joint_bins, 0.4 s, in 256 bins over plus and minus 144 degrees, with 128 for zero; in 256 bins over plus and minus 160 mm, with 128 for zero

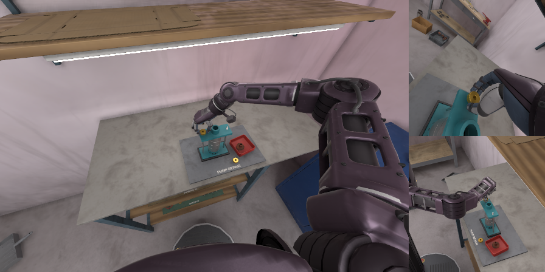R joints 96 39 -109 95 119 -45 -44, 491 -48 1093, 0 0 -100, 8 100 0, 21, tips 12 21 104, 20 53 106, 5 55 105, -8 34 55, -18 33 49. Torso joints 812. Base. Head -7 52. Camera 126 -11 1526, 62 -7 -78, -12 -99 0

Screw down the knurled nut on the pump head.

139 126 113 139 96 142 184 15 129 133 126 127 125 127 128 125 127 128 128 126 129 128 126 127 128 128 128 128 128
